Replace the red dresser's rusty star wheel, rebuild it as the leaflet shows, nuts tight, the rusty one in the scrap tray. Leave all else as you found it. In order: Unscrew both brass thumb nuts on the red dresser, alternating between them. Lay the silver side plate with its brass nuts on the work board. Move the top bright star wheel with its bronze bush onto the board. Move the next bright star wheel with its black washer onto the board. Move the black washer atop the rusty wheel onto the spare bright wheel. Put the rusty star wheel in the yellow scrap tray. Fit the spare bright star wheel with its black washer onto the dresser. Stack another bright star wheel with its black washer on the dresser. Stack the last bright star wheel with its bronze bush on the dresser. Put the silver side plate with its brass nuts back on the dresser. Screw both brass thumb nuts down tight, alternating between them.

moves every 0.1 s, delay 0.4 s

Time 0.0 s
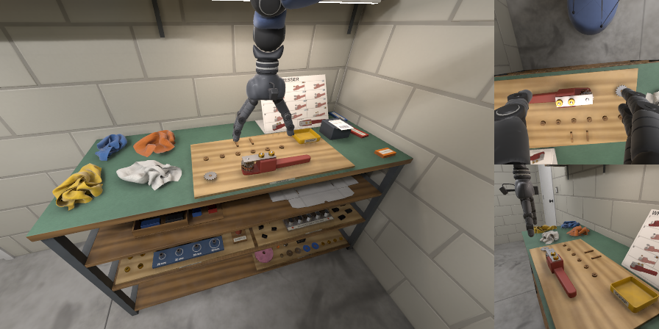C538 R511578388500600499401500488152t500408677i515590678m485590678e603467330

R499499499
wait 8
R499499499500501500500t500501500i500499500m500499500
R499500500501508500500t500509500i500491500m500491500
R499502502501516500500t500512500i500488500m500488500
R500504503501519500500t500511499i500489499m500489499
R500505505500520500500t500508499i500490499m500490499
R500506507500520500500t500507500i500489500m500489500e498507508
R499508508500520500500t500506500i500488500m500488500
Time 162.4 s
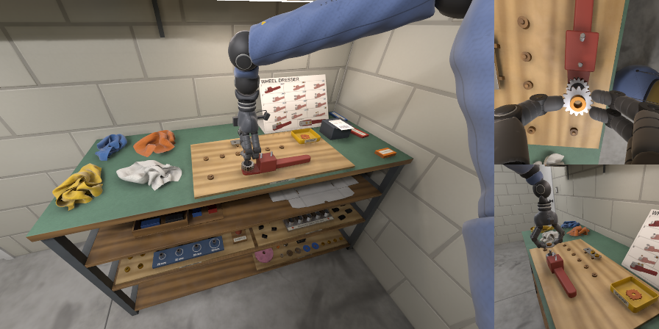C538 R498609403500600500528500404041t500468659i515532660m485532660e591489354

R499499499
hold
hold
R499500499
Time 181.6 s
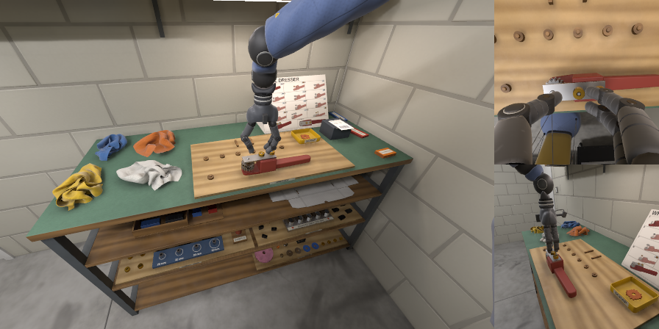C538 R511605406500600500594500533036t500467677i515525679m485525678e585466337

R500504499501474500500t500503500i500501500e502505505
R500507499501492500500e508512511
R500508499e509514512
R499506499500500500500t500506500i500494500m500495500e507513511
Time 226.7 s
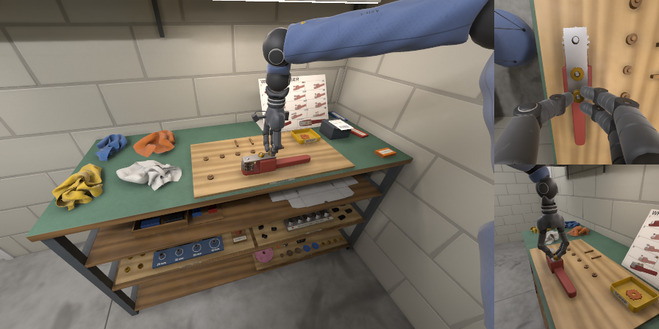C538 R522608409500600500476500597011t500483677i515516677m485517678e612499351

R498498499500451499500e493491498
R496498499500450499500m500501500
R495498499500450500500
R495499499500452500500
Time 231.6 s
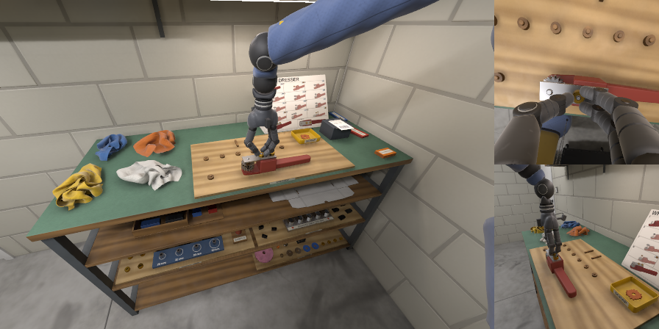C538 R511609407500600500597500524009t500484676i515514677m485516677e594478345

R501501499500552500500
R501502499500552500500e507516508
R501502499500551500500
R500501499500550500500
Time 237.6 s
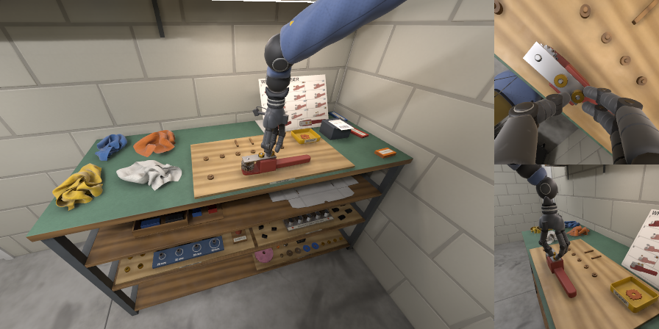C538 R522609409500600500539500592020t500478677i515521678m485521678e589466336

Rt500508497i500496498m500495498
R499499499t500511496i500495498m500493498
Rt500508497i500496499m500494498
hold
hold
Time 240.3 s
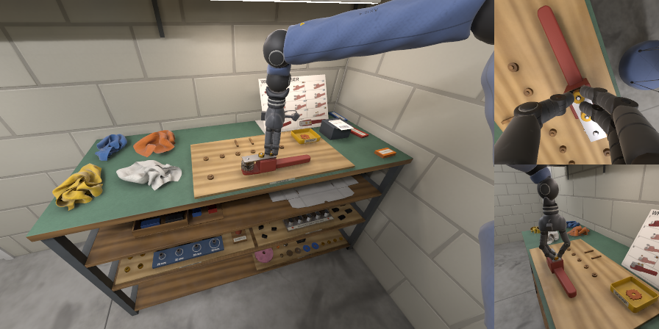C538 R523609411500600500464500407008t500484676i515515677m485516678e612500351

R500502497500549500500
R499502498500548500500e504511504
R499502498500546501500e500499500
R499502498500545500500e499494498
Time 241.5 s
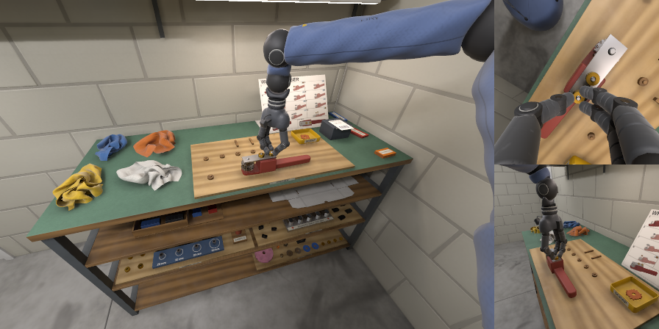C538 R523609409500600500432500573008t500485676i515514677m485516678e614505353

R500498499500506500500t500496500i500505501m500503500e497490496
R500496499500482500500t500493500i500507501m500506500e495483493
R500493499500464500500t500493500e496483493
R500492499500455500500e497487495
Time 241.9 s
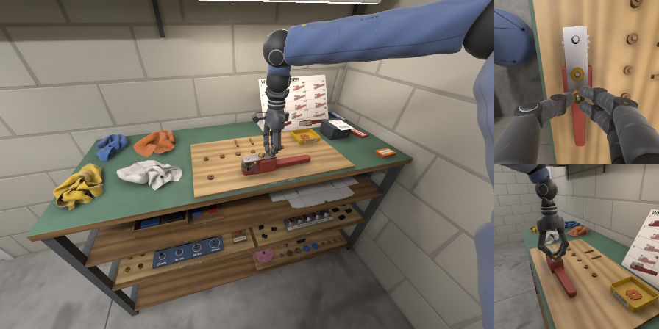C538 R522609409500600500490500600008t500485676i515515677m485516678e613504353

R499492499500452500500t500498500e496489496
R496494498500451499500e493490497
R491495498501450499500e490490498
R487498497500449499500e487489500
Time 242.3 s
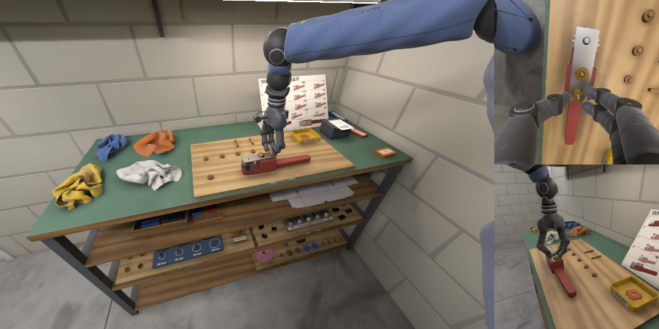C538 R522607409500600500449500586021t500477676i515521678m485521678e612496350

R484499496500447500500e484489501
R483498496500447500500e486492502
R485499496500452500500e489498503
R488499497500454500500
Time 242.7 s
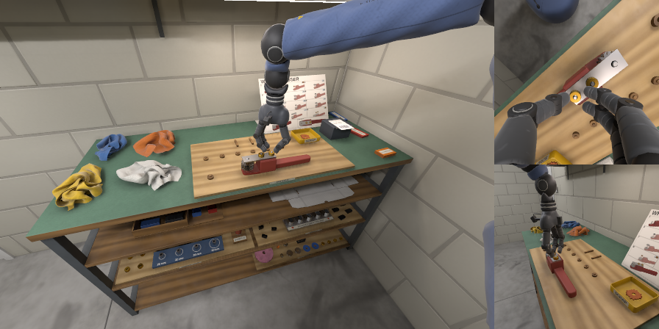C538 R520606409500600500408500538022t500477676i515522678m485522678e609492348

R491500498500453500500
R494499498500452499500e490491498
R497502499500450499500e491490497
R498504499500449500500
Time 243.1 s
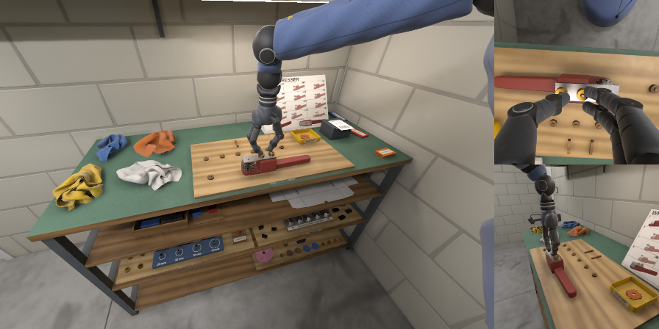C538 R514606408500600500410500457022t500477676i515522678m485522678e602488348

R498507499500449500500e492493498
R498507500500449500500e490491497
R498504499501461500500t500504500i500495500m500495500e494496499
R499501499501482500500e502505503
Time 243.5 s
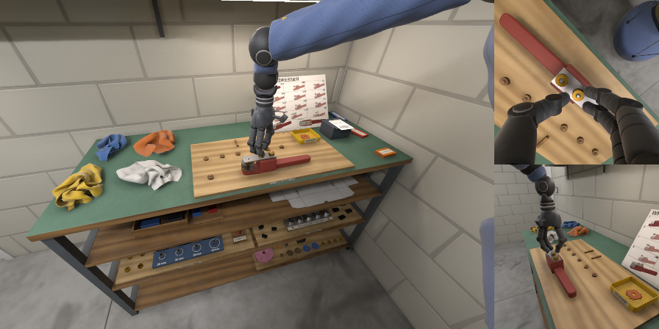C538 R512607408500600500453500412022t500477676i515522678m485522678e599484348

Rt500504500
R500499499500500500500t500504500i500495500m500499500
R499499499t500499500i500499500
Rt500503499i500498499m500496499
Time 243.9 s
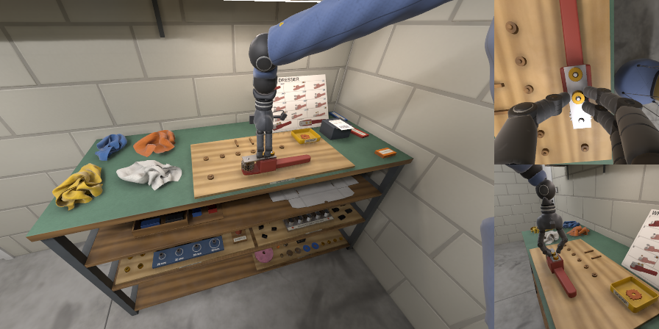C538 R512610408500600500513500401019t500479676i515520678m485520678e595480346

Rt500507497i500496498m500493498
Ri500495498
Rt500506498m500494498
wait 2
R499499499500521500500t500507497i500494498m500493497
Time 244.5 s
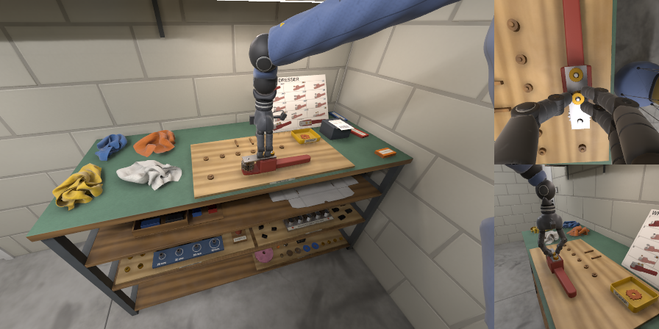C538 R512610408500600500514500401013t500481676i515517678m485518678e596482347

R500499499500542500500t500514494i500489496m500488495
R501499499500550500500t500522490i500483493m500482493
R500499498500550500500t500524488i500481491m500480491e509515507
R500499498500550500500t500527486i500478490m500476490
R500501498500550500500t500518491i500482492m500481492e507515507
R500501499500550500500
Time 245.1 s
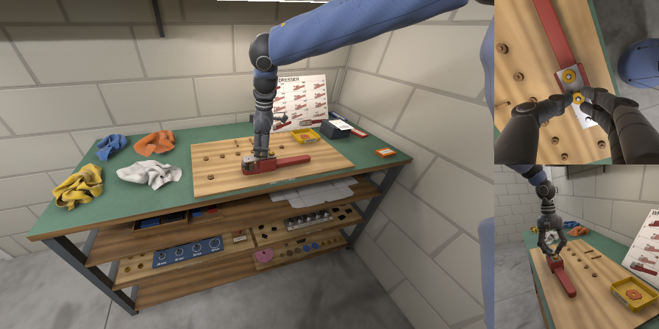C538 R512610408500600500466500406010t500484675i515515677m485517677e599486349

R500501498500549500500t500517491i500482492m500481491e507514506
R500502498500549501500i500482491
R500502498500549501500t500518490i500481491m500480490e507514506
R500502498500549500500
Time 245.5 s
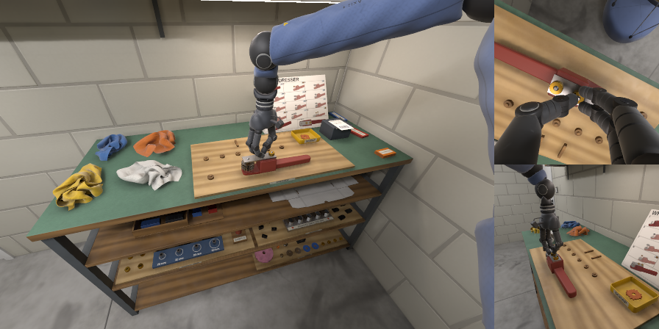C538 R512609407500600500416500446000t500491672i515513677m485514677e601490351

R500502498500548500500
R500501498500549501500e506514505
R500501498500549501500
R499501498500548500500
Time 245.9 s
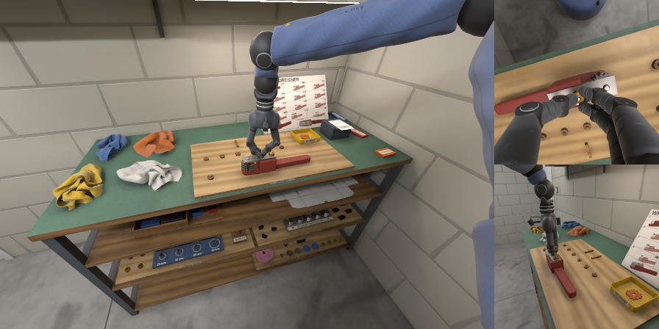C538 R512609407500600500401500515000t500491672i515513677m485514677e604495353

R499501498500548500500e503512505
R499501498501548500500t500519489m500479490
R500500498501533500500t500513493i500485493m500484493e502505501
R500498498500513500500t500499500i500498498m500497498e500495497
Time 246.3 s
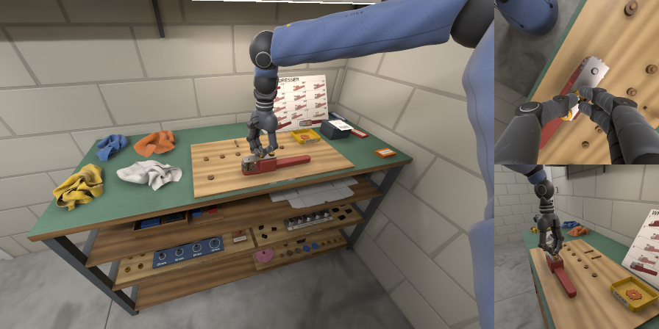C538 R512609407500600500442500581000t500491672i515513677m485514677e606501355

R501496499500488500500t500486504i500509501m500508501e496483493
R501493499500468500500t500483505i500511502m500510501e496481492
R500493498501457500500t500482505i500513502m500511502e496485493
R500498499500453500500t500492502i500506501m500506501e496491496
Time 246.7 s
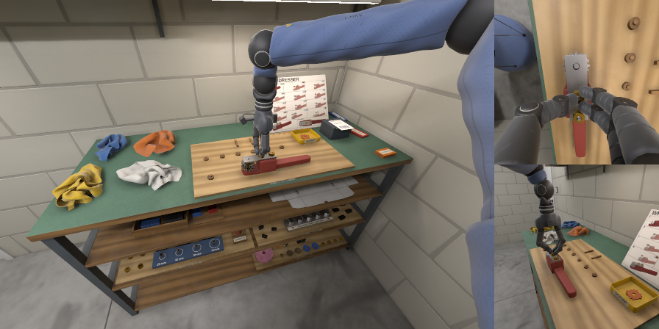C538 R512609406500600500485500599000t500491672i515513677m485514677e606501355

R500502500500452499500t500498500i500502500m500502500
R500505500500451499500t500501500i500499500e495495499
R500506500500453500500t500504500i500496500m500496500e496494498
R500503499500469500500t500506500i500495500m500495500
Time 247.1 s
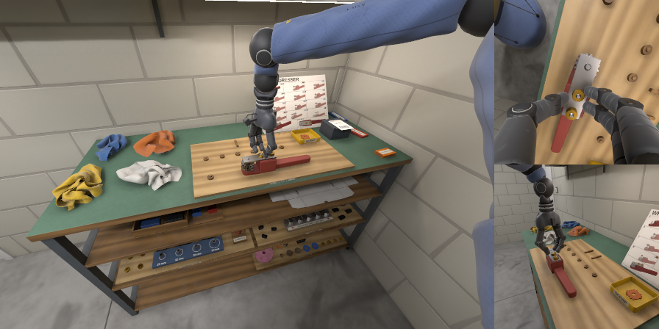C538 R512607406500600500441500581028t500474677i515524678m485523678e604495352

Rt500506500i500495500m500495500
R499500499500498500500t500506500i500494500m500495500
Rt500506500i500495500m500499500
Rt500506500i500494500
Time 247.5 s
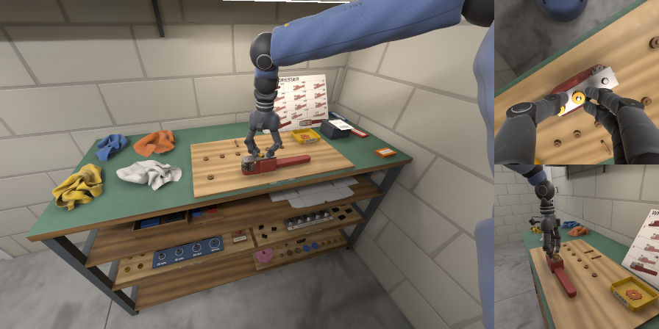C538 R513610407500600500403500523023t500476677i515522678m485522678e602491351

Rt500505498i500496498m500495498
Rt500517492i500486494m500485494
Rt500527485i500478489m500477490
Rt500530483i500475488m500476489
Rt500530484
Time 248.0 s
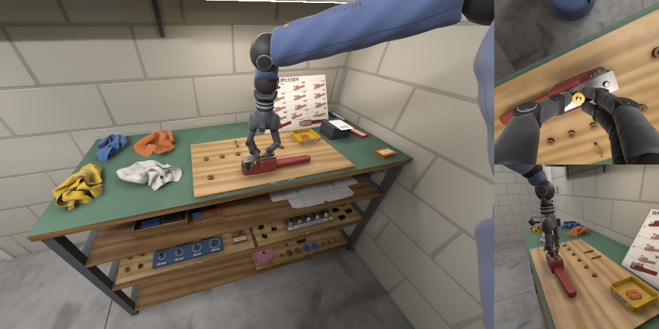C538 R513610407500600500402500521015t500481677i515518679m485520678e602491351

Rm500477490
Rt500528485
Rt500517491i500481492m500481492
hold
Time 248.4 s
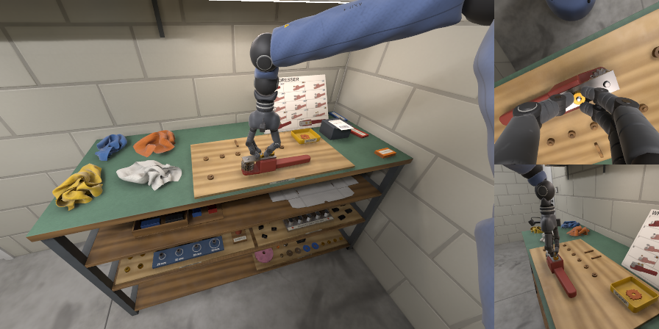C538 R513610407500600500402500521009t500485675i515516677m485517677e602491351

R499503499500502500500t500519490i500480491m500480491
R500503498500511500500
R500503498501523500500t500520489i500479490m500480490
R499503498501529500500
R499503498500531500500e504510505
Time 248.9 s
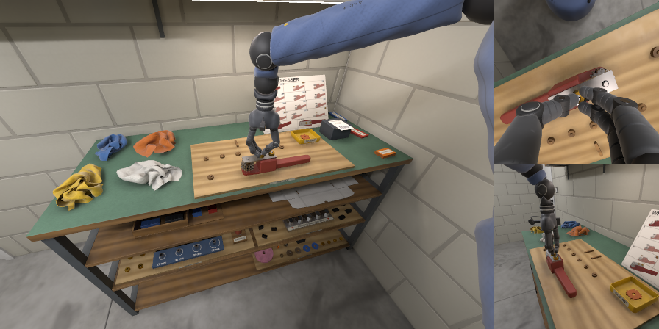C538 R512609407500600500402500521000t500492672i515514677m485514677e602491351

R499503498500531501500
R499503498500531501500
R499503498500531500500e504511504
R499503498500531500500
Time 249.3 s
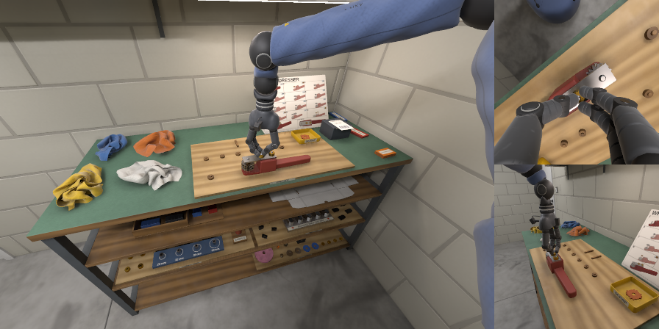C538 R512609407500600500411500546000t500492672i515513677m485514677e603493352

R499503498501531500500e503508503
R499503498501531501500e499496498
R499503498500524500500
R499499499500495500500e502506503
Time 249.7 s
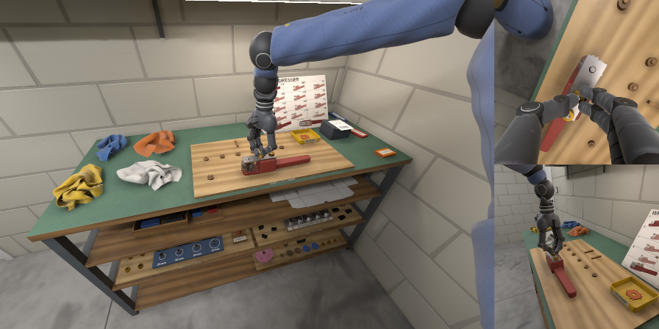C538 R512609407500600500445500583000t500492672i515514677m485514677e604496353

hold
R500499499
hold
hold
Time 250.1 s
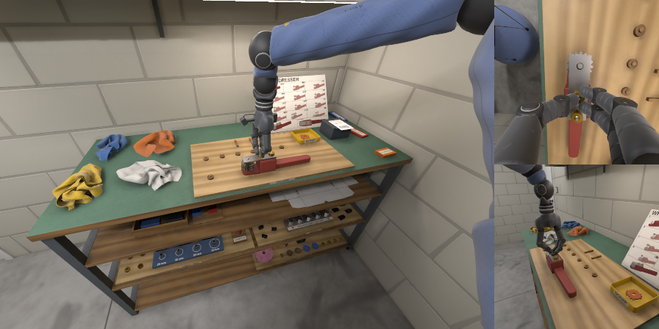C538 R512609406500600500475500597000t500492672i515514677m485515677e603494353

R499497499m500479490
R499495499501497500500t500512494i500486494m500486494
R500492499501483500500t500496500i500500498m500499498
R501490499501468500500t500484504i500510501m500508501
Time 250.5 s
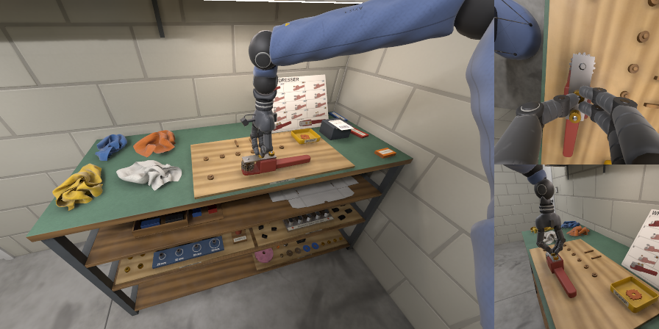C538 R512609406500600500465500594000t500492672i515513677m485515677e604496353

R501489499501460500500t500482504i500512501m500511501e498488493
R502492499501459499500t500486504e497487493
R506495502500459499500t500495501i500504501m500505501e499491494
R511498504500459499500e503494495
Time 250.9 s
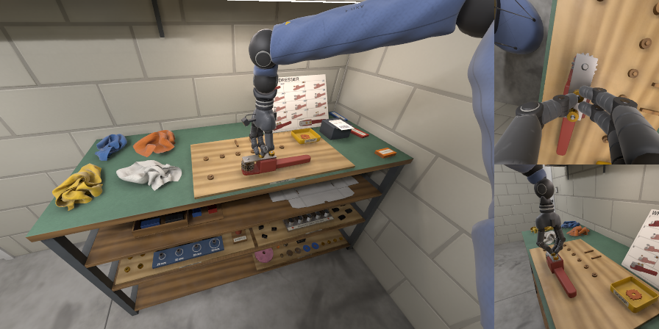C538 R512608406500600500450500587001t500490673i515514677m485514676e604495352

R516500505500460499500e506494493
R517499504500460499500e506493493
R515498504500460499500e505494493
R512498504500459500500e503493494
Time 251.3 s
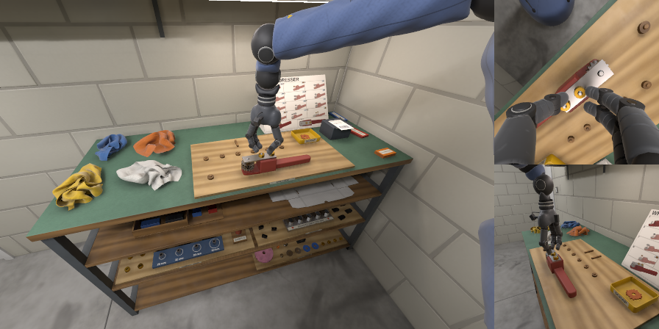C538 R514605407500600501410500543028t500474677i515524678m485524678e604490349

R507500502500460499500
R503500501500459499500e503506503
R500503500500460499500
R499506500500459499500
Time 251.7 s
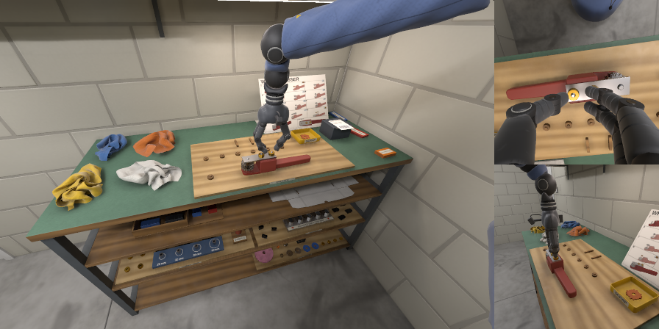C538 R521605410500600501401500485027t500475677i515524678m485525678e606486346

R498506500501459499500e501509506
R498506499500462500500t500504500i500495500m500496500e505514507
R499505499500476500500t500505500m500495500e503510505
Rt500505500i500494500m500496501
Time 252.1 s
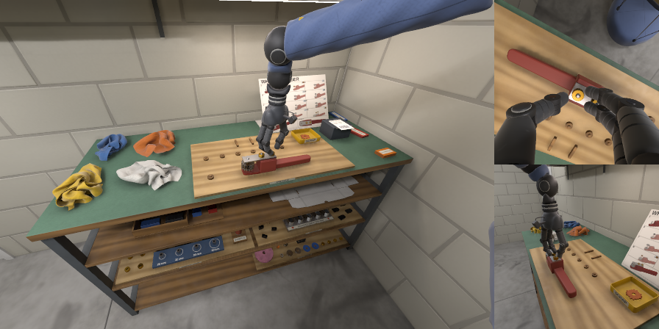C538 R523607410500600500427500431027t500475677i515524678m485525678e607486345

Rt500505500i500494500m500495500
Rt500505500i500494500m500495500
Rt500502500i500499500m500494500
Rt500500499m500495500
